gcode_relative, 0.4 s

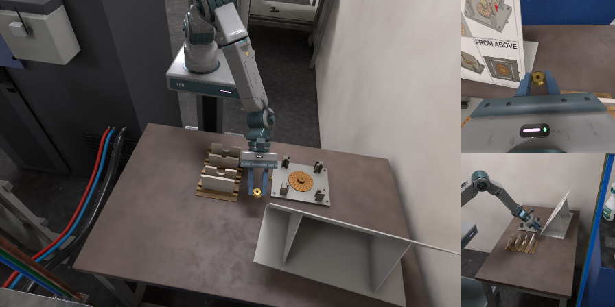R 651 320 912, 76 11 -64, 15 -99 0, 29. Base. Camera 1125 284 1624, -65 -7 -76, -17 98 5

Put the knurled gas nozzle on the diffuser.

G91 G1 X-62.3 Y73.9 Z6.3 A0.1 B-0.1 C-1.8 S0.0
